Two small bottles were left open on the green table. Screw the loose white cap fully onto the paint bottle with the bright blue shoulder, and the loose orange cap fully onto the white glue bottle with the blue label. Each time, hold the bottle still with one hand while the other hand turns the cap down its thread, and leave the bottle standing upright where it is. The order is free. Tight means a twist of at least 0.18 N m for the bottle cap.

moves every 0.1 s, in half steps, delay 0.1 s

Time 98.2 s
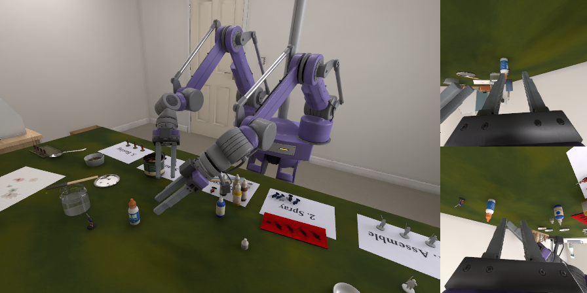C523 R466581380515568429598501521030e507482489 L465587353427565479528501404038e571503436

R614500489493454494500 L572500475511424483500
R598510487496462495500 L575500478513422484500
R580522485497470497500 L578500479514418486500
R557526487497480497500 L580500481517414489500
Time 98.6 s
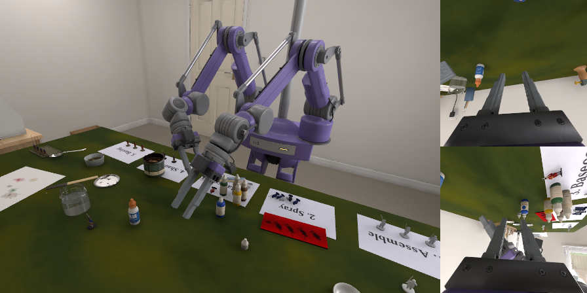C523 R490582378542563435584500554030e509483486 L481587348456575451576501435038e572494444

R533522492497488497500 L585500481521410492500
R516514496 L585500483523406493500
R506504498500498500500 L581498489525404497500
L572498492525400503500
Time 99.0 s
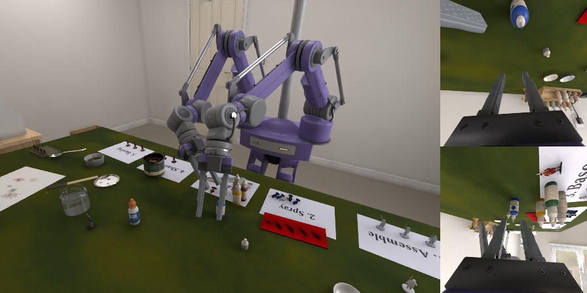C523 R499586376549561438578500562030e509487481 L499587344497585447600501496038e570496443

R500500500 L561498496524400508500
L548498497521400511500
L534496500519400516500
L522496502514400520500
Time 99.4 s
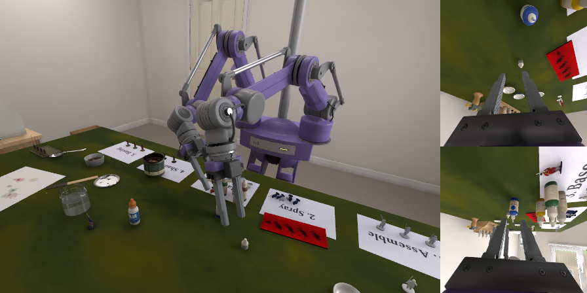C523 R499586376549562439578500563030e509487481 L513586343523593473575501567038e567509435

L510496503510402522500
L504500500505402524500
L506506498501400525500
L509520495498406522500
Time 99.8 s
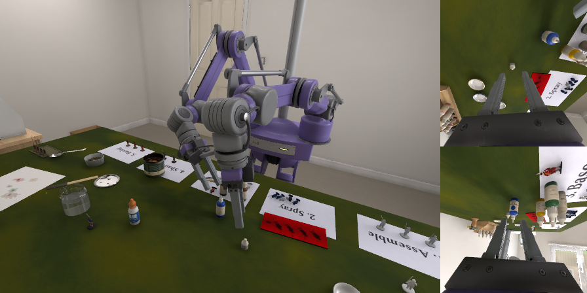C523 R499586376549562439578500563030e509487481 L516585343517598498508501600038e569524427

L516542492494418519500
L519548493493440515500
L516534496495464508500
L507518497497480503500
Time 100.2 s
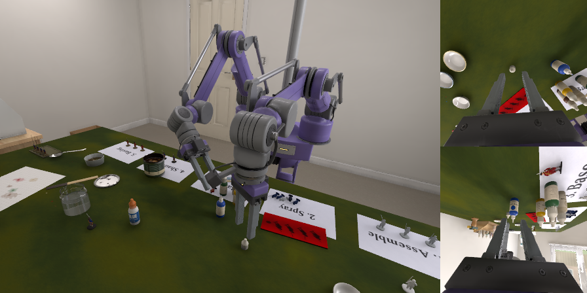C523 R499586376549562439578500563030e509487481 L519593342502600501449500586038e575514427

L501508497
hold
hold
hold
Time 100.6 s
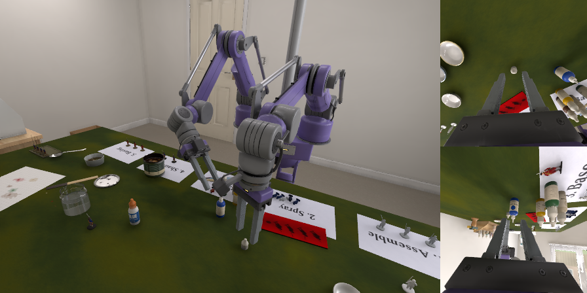C523 R499586376549562439578500563030e509487481 L520595342500600500441500581038e576512427

L500500500
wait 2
R503508497500500500515 L500506500500500500491
R507518491 L500514500
R513534482 L500524500
R517546477 L500530500
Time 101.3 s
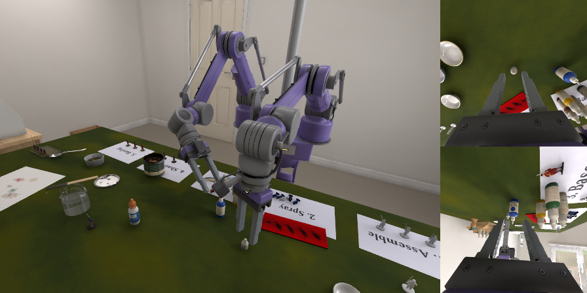C523 R500588375549562439578500563045e509488480 L520597342500600500441500581029e576513427

R521548475 L500530500
R521542475 L500524500
R516532481 L500518500
R513524484 L500510500
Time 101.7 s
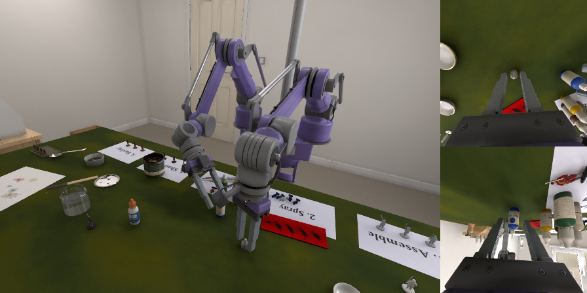C523 R504598370549561439578500563045e508495474 L520603342500600500441500581029e575515426

R508516488 L500504500
R506510493
hold
hold
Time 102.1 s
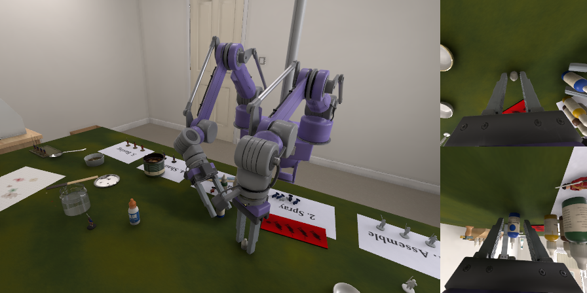C523 R506602367549562439578500563045e508499471 L520604342500600500441500581029e575516426

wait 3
R500500500500500500460 L500500500500500500471
R500500500500500500460
R500500500500500500460
R500500500500500500465
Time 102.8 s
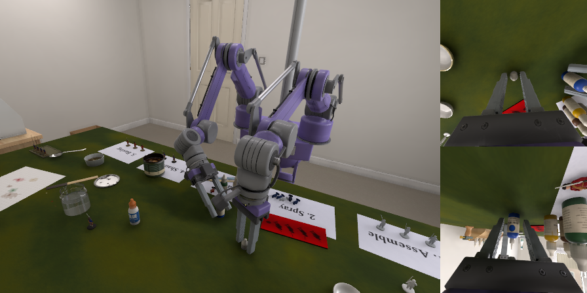C523 R506602367549562439578500563035e508499471 L520604342500600500441500581026e575516426

hold
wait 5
L500496500
L500490500
L495476508
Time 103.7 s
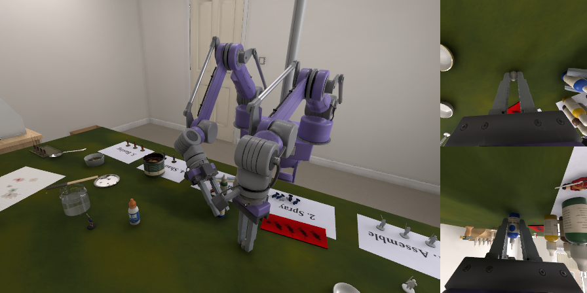C523 R506602367549562439578500563024e508499471 L520604342500600500441500581016e575516426

L487456522
L477444541
L467442559
L459446573500502500500
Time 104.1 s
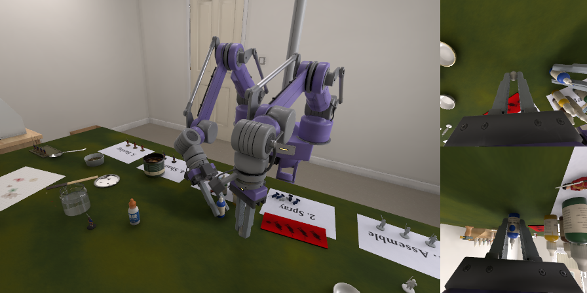C523 R506602367549562439578500563024e508499471 L517596347500600500441500581016e575509429

L456448576
L460460569
L466478558
L475494541
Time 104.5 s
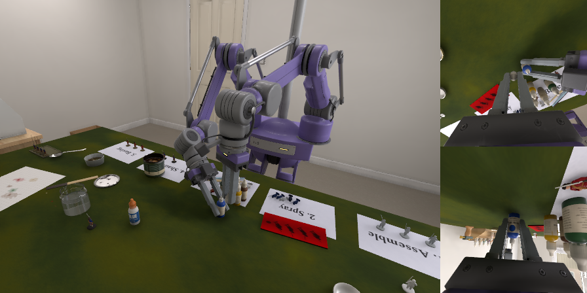C523 R506602367549562439578500563024e508499471 L508584363500600499442501581016e574497439

L486502525
L493504511
hold
L500502500
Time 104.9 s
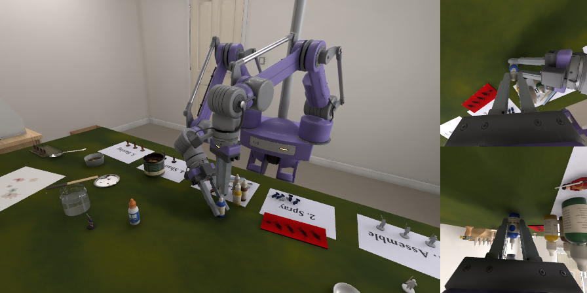C523 R506602367549562439578500563024e508499471 L505584369500600500442500581016e573495442

hold
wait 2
L500502500
L500506500
L500512500
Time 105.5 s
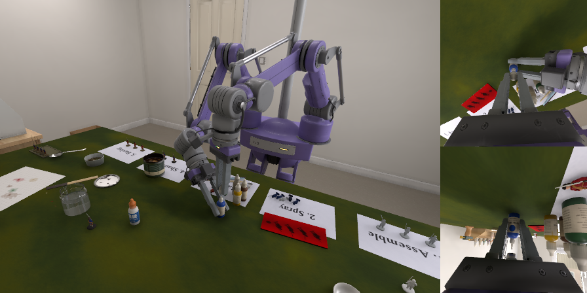C523 R506602367549562439578500563024e508499471 L505585369500600500442500581016e573495442

L500518500
L499520498
L499518498
L500514500
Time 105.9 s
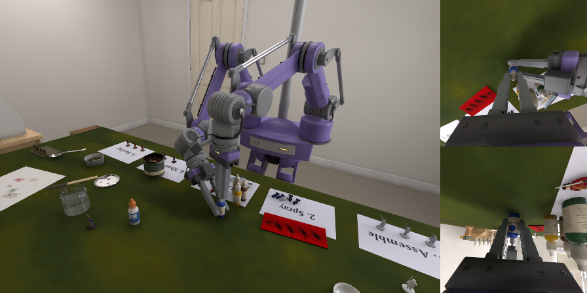C523 R506602367549562439578500563024e508499471 L505588369500600500442500581016e572496441

L500512500
L500508500
L500504500500504500500
L500502500500518500500
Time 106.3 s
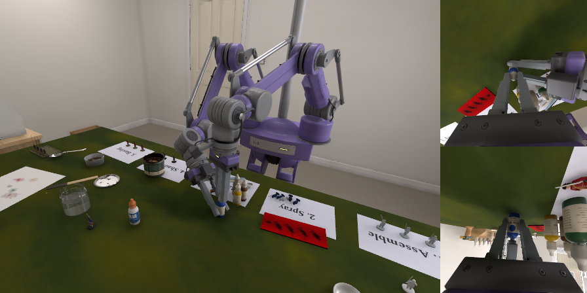C523 R506602367549561438578500563024e508499471 L505591369500600500442500582016e572497441

L500502500500536500500
L500502500500564500500
L500502500500590500500
L500502500500600500500
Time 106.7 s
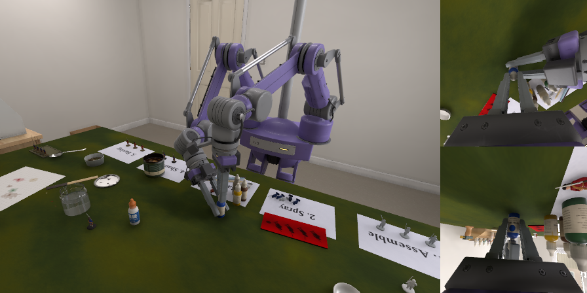C523 R506602367549561438578500563024e508499471 L505591369500600500477500597016e572497441

L500502500500602500500
L500502500500604500500
L500502500500604500500
L500502500500604500500
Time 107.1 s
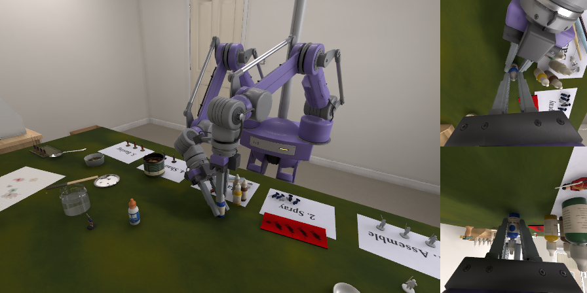C523 R506602367549561438578500563024e508499471 L505591369500600500553500585016e572497441

L500502500500604500500
L500502500500604500500
L500502500500604500500
L500502500500604500500
